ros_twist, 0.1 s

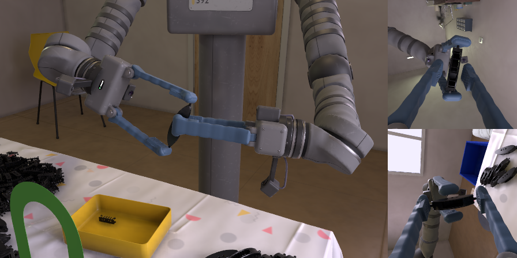R 639 -28 229, 33 88 -34, 20 -41 -89, 83. L 634 -11 226, 0 -100 8, 98 1 21, 34. Camera 1203 93 436, -92 -14 -35, -15 99 0

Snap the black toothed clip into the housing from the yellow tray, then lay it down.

right_twist: {linear: {x: 0.000, y: 0.000, z: 0.000}, angular: {x: 0.00, y: 0.00, z: 0.00}}
right_gripper: {position: 0.077}
left_twist: {linear: {x: 0.000, y: 0.000, z: 0.000}, angular: {x: 0.00, y: 0.00, z: 0.00}}
left_gripper: {position: 0.000}
